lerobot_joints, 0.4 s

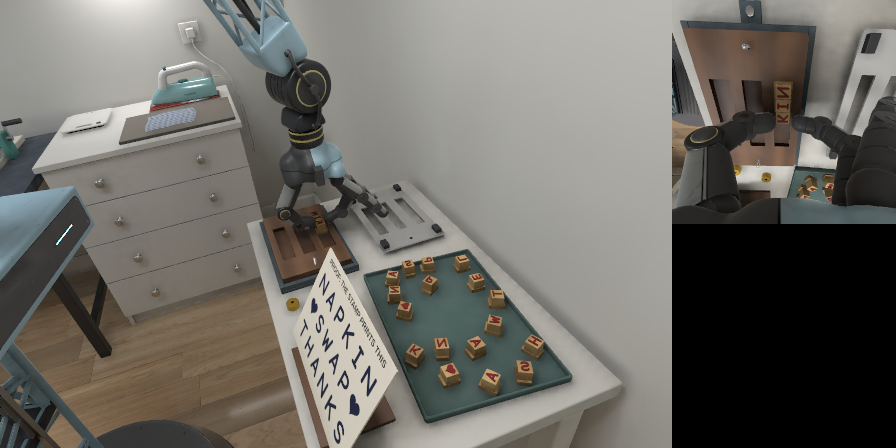R joints -26 35 3 118 -2 27 18, 561 282 41, 0 2 -100, 98 21 0, 19, tips 0 -23 158, 30 120 161, 0 20 160, -30 120 161. Torso joints 486. Base. Camera 583 -400 502, 1 82 -57, 99 -9 -12
{"j1.pos": -26.2, "j2.pos": 35.4, "j3.pos": 3.2, "j4.pos": 117.6, "j5.pos": -1.6, "j6.pos": 26.7, "j7.pos": 18.2, "grip.pos": 13, "thumb_x.pos": 0.0, "thumb_y.pos": -22.5, "thumb_z.pos": 158.3, "index_x.pos": 30.3, "index_y.pos": 120.0, "index_z.pos": 161.2, "middle_x.pos": 0.0, "middle_y.pos": 19.9, "middle_z.pos": 160.0, "ring_x.pos": -30.3, "ring_y.pos": 120.2, "ring_z.pos": 160.8, "t1.pos": 486.5, "forward.pos": 0.0, "left.pos": 0.0, "turn_left.pos": 0.0}

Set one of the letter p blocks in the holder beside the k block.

{"j1.pos": -26.3, "j2.pos": 33.2, "j3.pos": 3.0, "j4.pos": 117.6, "j5.pos": -1.1, "j6.pos": 28.8, "j7.pos": 18.8, "grip.pos": 12, "thumb_x.pos": 0.0, "thumb_y.pos": -22.5, "thumb_z.pos": 158.3, "index_x.pos": 30.3, "index_y.pos": 125.0, "index_z.pos": 157.2, "middle_x.pos": 0.0, "middle_y.pos": 20.1, "middle_z.pos": 159.9, "ring_x.pos": -30.3, "ring_y.pos": 124.2, "ring_z.pos": 156.8, "t1.pos": 486.5, "forward.pos": -0.1, "left.pos": 0.0, "turn_left.pos": 0.0}
